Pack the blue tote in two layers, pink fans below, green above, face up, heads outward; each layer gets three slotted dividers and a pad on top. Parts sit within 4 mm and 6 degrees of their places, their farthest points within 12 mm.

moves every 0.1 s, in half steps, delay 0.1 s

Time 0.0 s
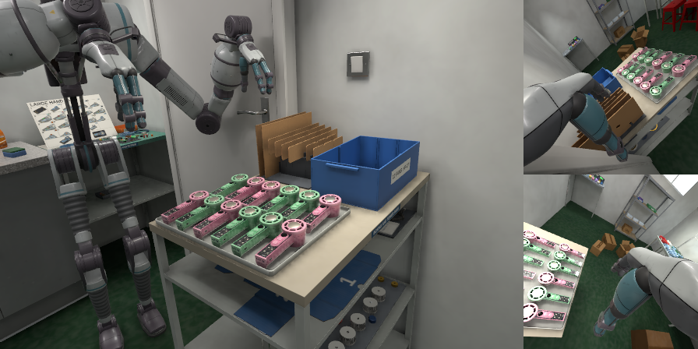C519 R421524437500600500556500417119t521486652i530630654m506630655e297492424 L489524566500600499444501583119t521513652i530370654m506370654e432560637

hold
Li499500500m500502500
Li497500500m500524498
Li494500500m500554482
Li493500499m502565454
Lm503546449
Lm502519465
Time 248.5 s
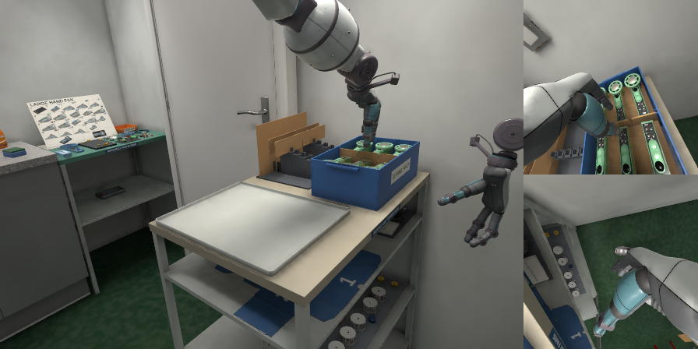C519 R623610452419557490558581491119t521486652i530630654m506630655e733574383 L578562504499600500454500411038t521479657i525401659m507440623e494455408

Lt500527495i508476495m502449520
Lt500513497m502471502
Lm501488499
hold
hold
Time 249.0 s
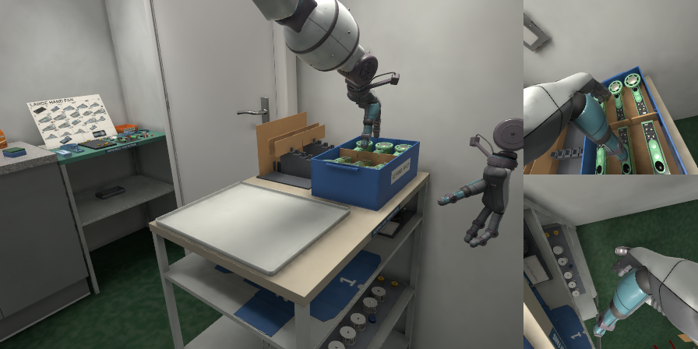C519 R623610452419557490558581491119t521486652i530630654m506630655e733574383 L578562504499600500454500411119t521514652i534371654m509372655e494455408

L491488506501494498500t500497501i500506501m500505500
L481474515503486497500t500493501i500509501m500509500
L462472530508472498500t500490501i500511500m500511500
L445480544510460498500t500490501i500510500m500511500
L433488555512450497500t500490500i500510500m500511500e482554477
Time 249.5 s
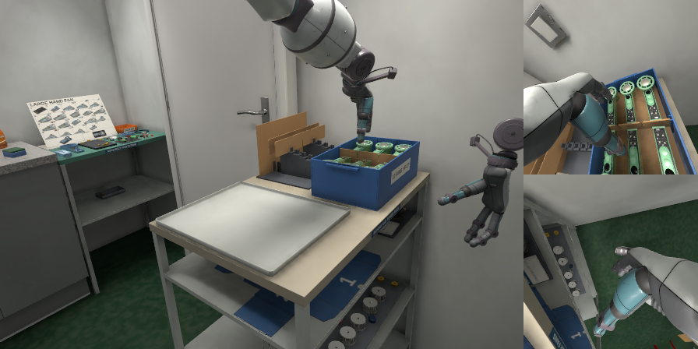C519 R623610452419557490558581491119t521486652i530630654m506630655e733574383 L572558509501600504468504405102t522505653i534382655m509381654e492456405

L428490560516446498500t500490500i500510500m500511500e489556486
L427494563516444500500t500489500i500510500m500511500e495558495
L428496562516442500500t500490500i500510500m500511500e504554507
L428496562517442504500t500489500i500511500m500511500e513548520
L430500562516444506500t500490500i500511500m500510500e520542532
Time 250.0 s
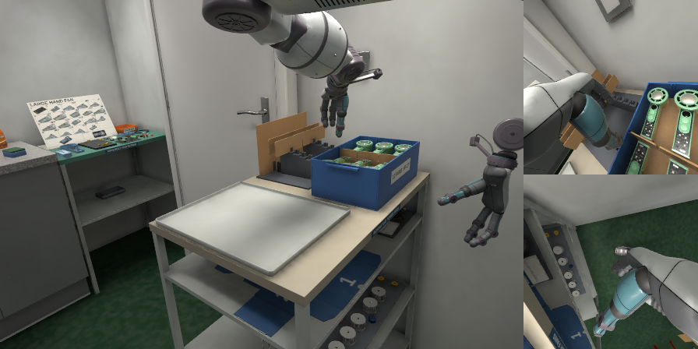C519 R623610452419557490558581491119t521486652i530630654m506630655e733574383 L553555526498599516518517403069t521489653i534399655m509399654e490470403

L430502562514444507500t500490500i500511500m500510500e527538545
L431500564514444509500t500491500i500511500m500510500e533534554
L436502560513448509500t500490500i500511500m500511500e541528558
L443502555511452510500t500490500i500511500m500511500e543522558
L456500541509462510500t500489500i500511500m500511500e539518550
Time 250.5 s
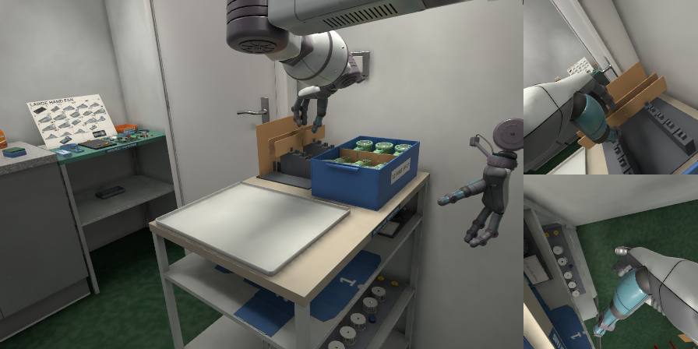C519 R623610452419557490558581491119t521486652i530630654m506630655e733574383 L534555542483596523561529426036t521473654i534417655m509416655e497480414

L470502530506472509500t500489500i500506500m500511500e532514538
L483498516t500489500i500506500m500505500
Lt500499499i500503499
L500504500500498502500t500495499i499506499m500504499
Lt500497500i500502500m500502500
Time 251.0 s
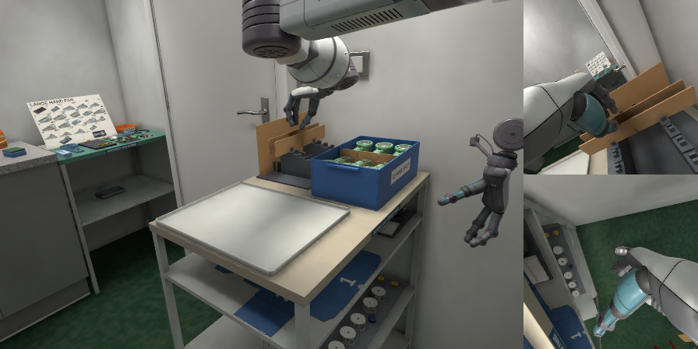C519 R623610452419557490558581491119t521486652i530630654m506630655e733574383 L528555548475594523571534438013t521461653i534427654m509427655e503482422

L500500502500500500500
L500500500t500499500
L500502500t500494498i499503499m500503499
L498514500t500498500i500499500m500499500
L499528502i500499500m500499500
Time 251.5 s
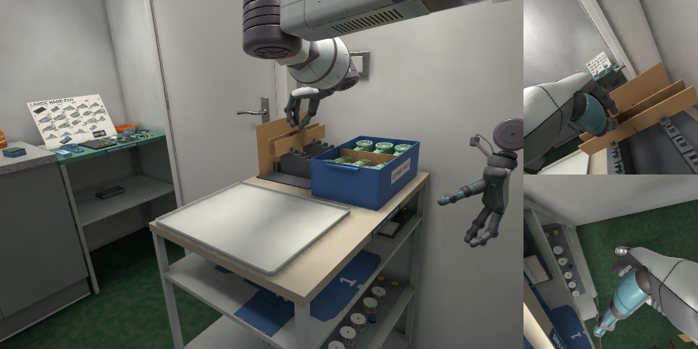C519 R623610452419557490558581491119t521486652i530630654m506630655e733574383 L528555548474594523571534438004t522455652i533430654m509430654e503483422

L500532502
L500528502
L500524500e503508503
L501524498
L501516498
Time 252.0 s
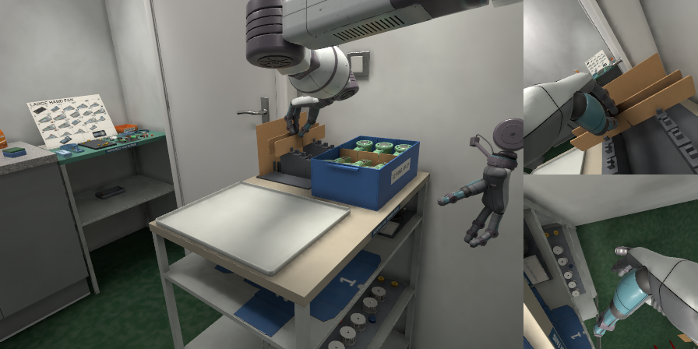C519 R623610452419557490558581491119t521486652i530630654m506630655e733574383 L528563548474594523571534438006t522455653i533429654m509429654e505487423

L503512495
L503506497
hold
hold
hold
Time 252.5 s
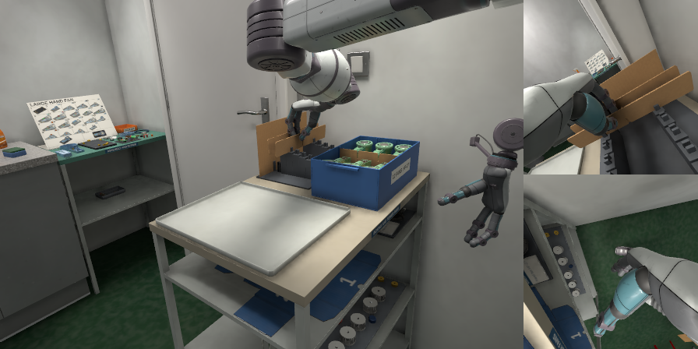C519 R623610452419557490558581491119t521486652i530630654m506630655e733574383 L529565548474594523571534438006t522455653i533429654m509429654e505488423

hold
hold
L498498500
hold
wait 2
Lt500496500i500503500m500503500
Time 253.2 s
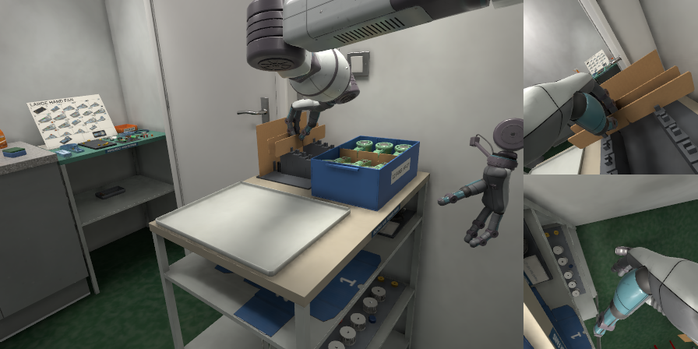C519 R623610452419557490558581491119t521486652i530630654m506630655e733574383 L528565548474594523571534438006t522455653i533429654m509429654e505488423

Lt500495500i500504500m500505500
Lt500495500i500505500m500505500
Lt499500500i500505500m500500499
Lt501487496i499505498m500505497
Lt503474489i497510495m499511494
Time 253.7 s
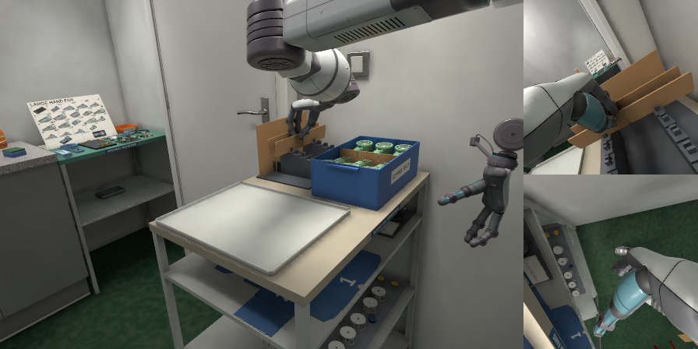C519 R623610452419557490558581491119t521486652i530630654m506630655e733574383 L528565548474594523571534438001t521453654i534433655m509432654e505488423

Lt505465483i496514492m498515492
Lt504467484i497515493m498515492
L498498500495500497500i497516493m499516492
L495496503489500488500
L495490503486500483500t505469485
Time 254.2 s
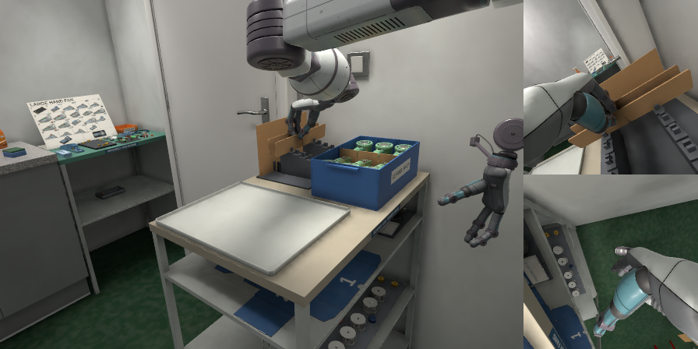C519 R623610452419557490558581491119t521486652i530630654m506630655e733574383 L528565548476595520572531437000t521450652i533432654m509432654e505488423

L497482503486500483500e496478501
L500472500491500488500e496474501
L503462497
L517462484498500499500
L538472460497500497500
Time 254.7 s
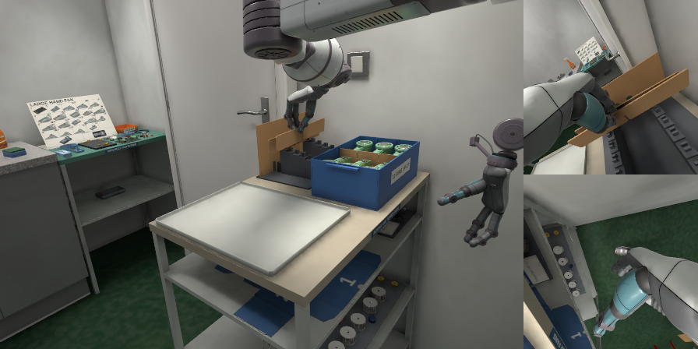C519 R623610452419557490558581491119t521486652i530630654m506630655e733574383 L528558547486598512574518435000t522450652i532433654m510433654e504483422

L557484439e483490479
L571490426499500496500e483490479
L578492420e486494483
L579496417497500497500e490500486
L579496419497500497500e493504489
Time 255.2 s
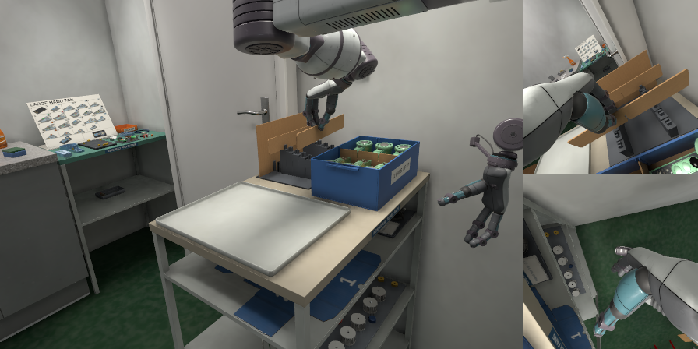C519 R623610452419557490558581491119t521486652i530630654m506630655e733574383 L546554529489599512574515435000t522450652i532433654m510433654e499481417

L578498420497500497500e497506495
L579504417495500497500e500510500
L579502417495500497500e503510503
L578500420497500497500e508512506
L575502425497500497500e509516510
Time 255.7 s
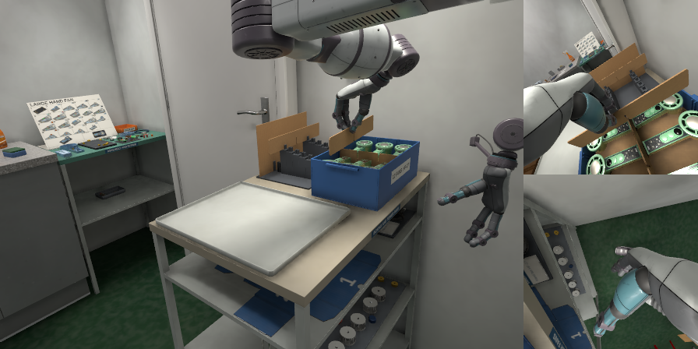C519 R623610452419557490558581491119t521486652i530630654m506630655e733574383 L567554507493599510575512435000t522450652i532433654m510433654e499482416

L563502436497500497500e511514512
L546502452e509512512
L530500470498500499500e506506509
L513504487
L503500497
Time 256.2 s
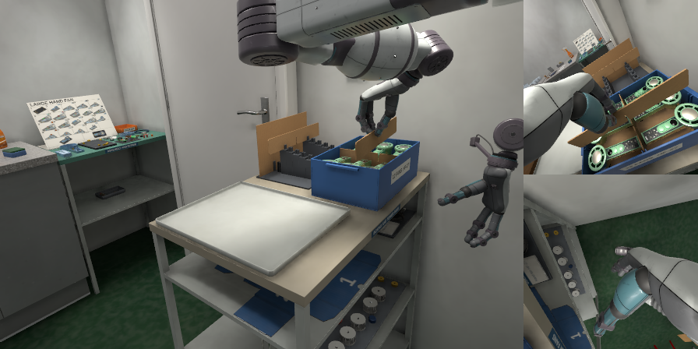C519 R623610452419557490558581491119t521486652i530630654m506630655e733574383 L580554493495599509575510435000t522450652i532433654m510433653e501486418

hold
hold
hold
L502510500499504502500
L504518501499506506500
